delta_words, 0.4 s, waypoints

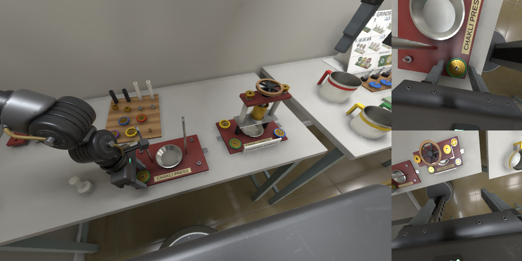R 339 128 327, 0 100 0, 97 0 24, 110. L -182 505 210, 25 97 6, 24 0 -97, 59. Base. Camera 537, 0 78 63, 100 0 0

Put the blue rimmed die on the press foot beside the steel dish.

R left 1 away 1 L left 3 up 65 away 6 tipaway 0 B500500500
